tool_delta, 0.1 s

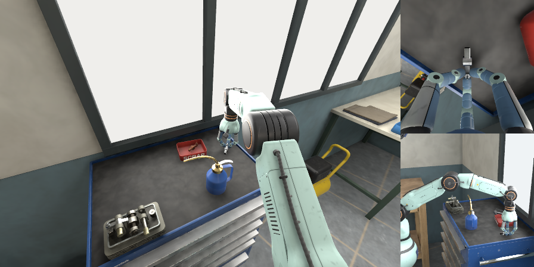R 135 542 668, 0 100 0, -67 0 75, 10, tips 0 -13 146, 12 7 147, -10 5 147. Base. Camera 566, 0 58 81, 100 0 0

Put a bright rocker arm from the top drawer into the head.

R500500500500500500490t500510496i488493494m509495494 B500500500
